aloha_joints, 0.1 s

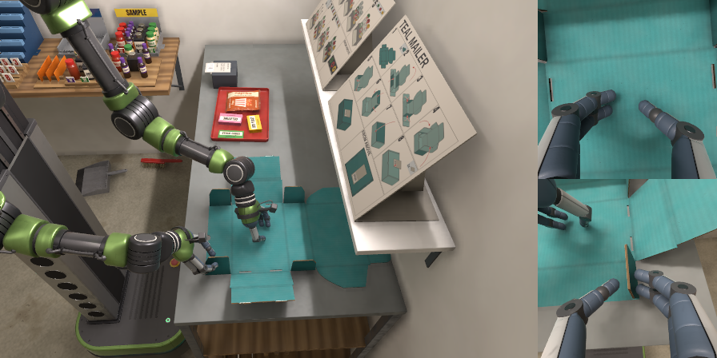R joints 9 -28 114 50 -67 55, 399 -181 884, 58 0 -81, 0 -100 0, 21, tips 0 -19 146, 12 18 146, -12 19 147. L joints -28 14 70 35 -59 89, 556 -66 841, 35 0 -94, -17 -98 -6, 33, tips 0 24 145, 12 -24 146, -12 -27 145. Torso joints 737. Base. Camera 517 -656 1806, 6 64 -77, 100 -6 2
[-0.485, 0.246, 1.226, 0.604, -1.038, 1.551, 0.26, 0.000, 0.024, 0.145, 0.012, -0.024, 0.146, -0.012, -0.027, 0.145, 0.154, -0.494, 1.984, 0.865, -1.168, 0.963, 0.16, 0.000, -0.019, 0.146, 0.012, 0.018, 0.146, -0.012, 0.019, 0.147, 0.737, 0.000, 0.000, 0.000]

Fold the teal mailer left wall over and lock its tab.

[-0.480, 0.249, 1.184, 0.617, -1.015, 1.523, 0.15, 0.000, 0.016, 0.143, 0.012, -0.017, 0.145, -0.012, -0.021, 0.145, 0.154, -0.491, 1.986, 0.863, -1.172, 0.969, 0.16, 0.000, -0.020, 0.146, 0.012, 0.018, 0.147, -0.012, 0.018, 0.147, 0.736, 0.000, 0.000, 0.000]
